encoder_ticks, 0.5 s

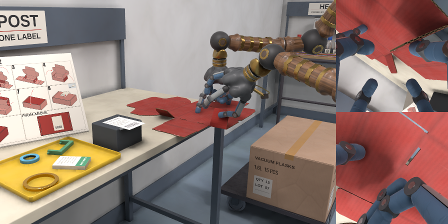R joints 36 34 -80 90 31 -98 -32, 617 -93 865, 0 -6 -100, 23 97 -6, 174, tips 0 -66 177, -25 0 112, -4 128 170, 17 0 147. L joints -34 -27 9 128 -13 -56 23, 520 125 940, 74 -10 -67, -66 10 -74, 79, tips 0 49 178, 50 0 179, 0 -50 179, -50 0 179. Torso joints 533. Base. Camera -36 1197 1264, 56 -78 -29, -81 -59 0
2455,2430,1142,3070,2397,932,1688,174,0,-66,177,-25,0,112,-4,128,170,17,0,147,1656,1736,2147,3502,1896,1416,2306,79,0,49,178,50,0,179,0,-50,179,-50,0,179,533,0,0,2048

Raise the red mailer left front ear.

2432,2437,1141,3046,2391,924,1700,159,0,-66,178,-26,0,113,-5,115,176,20,0,142,1678,1694,2020,3507,1764,1425,2414,80,0,50,179,50,0,179,0,-50,179,-50,0,179,532,0,0,2048
